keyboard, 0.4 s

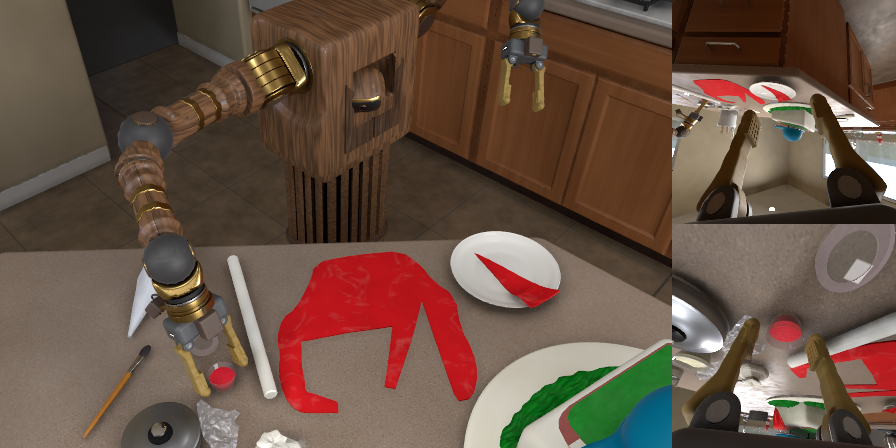R -192 815 599, 25 94 -23, 68 0 73, 60. L 378 668 1165, -9 68 -72, 95 27 13, 64. Camera 845, -1 65 76, 100 1 0

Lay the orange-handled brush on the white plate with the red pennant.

R> a15 r42 i1 e6 x3
